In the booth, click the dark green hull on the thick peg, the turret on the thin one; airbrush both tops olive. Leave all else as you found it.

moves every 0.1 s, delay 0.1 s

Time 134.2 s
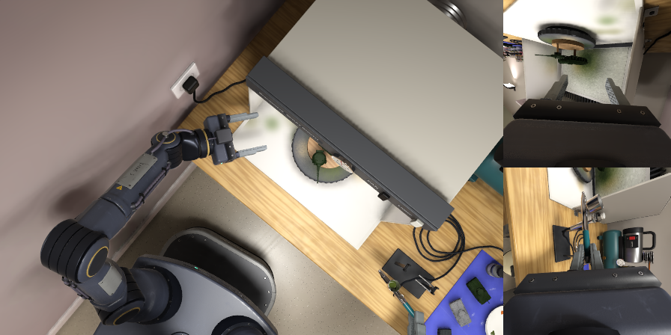C585 R591758188518548586530414541011e526724081 L503766295592531523475500597072e419697230

R468488505490512499500e452467521 L506490477494506496460
R467490511489511501500 L511485468492508495460
R467492516489511502500 L514483463490509493468
R466493519489511502500 L515482459488511492500
R463493521489511502500 L515481457488512492500
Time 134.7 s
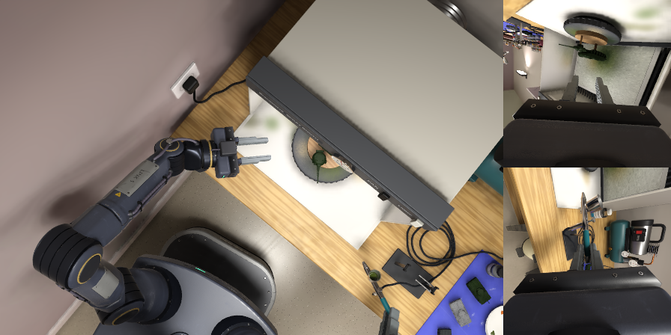C585 R575753192537562569540422549011e501707094 L508760282596525509487514598032e416696228

R462492523491512501500 L515480456488511492500
R460490524493513500500e479489525 L515479455487512492500
R460489525494513498500 L514479456487512492500
R461489525496512496500 L514480457488511492500
R462489524498512494500 L514481458489511492500
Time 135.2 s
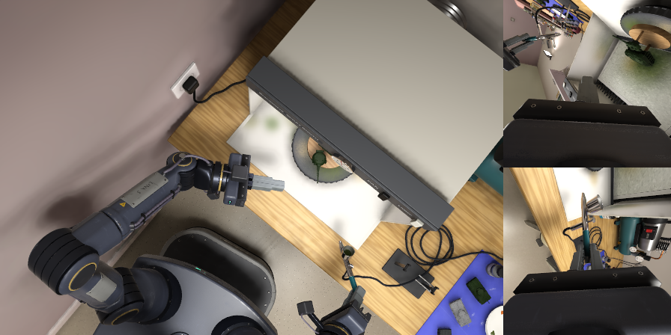C585 R555749204551573546552431551011e488699109 L516750259598510484511537592000e415695226

R462488523499511493500 L515482460489510493500
R468490520500509494500 L515485466491508494500
R475493516500507495500 L516489472494507495500e513500499
R482495511500505496500 L517493478496505497500
R489496506500503497500 L518496484498502498500
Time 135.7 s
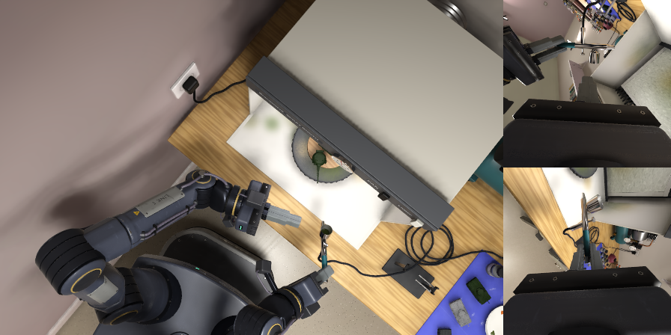C585 R538745215567567533553427543011e474697122 L525742240594494468531550581000e419695225

R495497502 L518499489499500499500
R498499500 L519499490
L516500492
L513500493
L509500495
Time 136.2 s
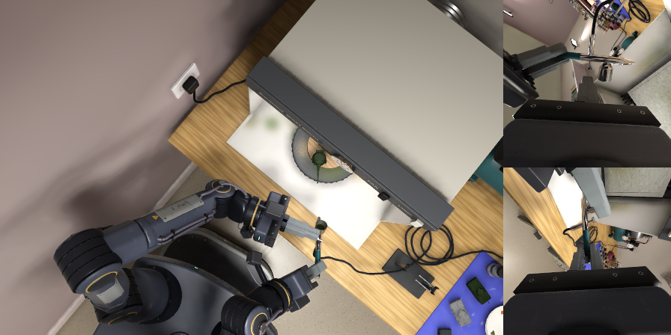C585 R535744217569565531552425541011e471698125 L534741234594492466533551579000e426696226

L505500497
L502499498
hold
hold
hold
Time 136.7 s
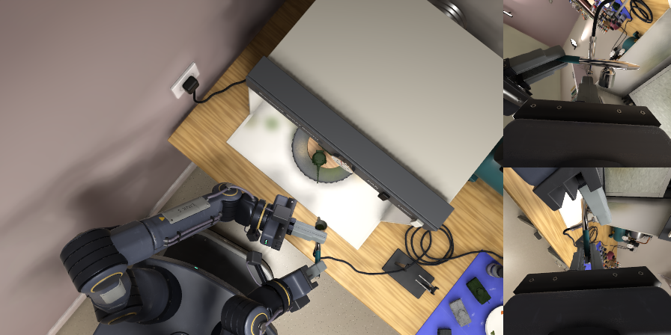C585 R535744217569565531552425541011e471698125 L537741232594492466533551579000e428696226

hold
hold
L498500500
R500500499
hold
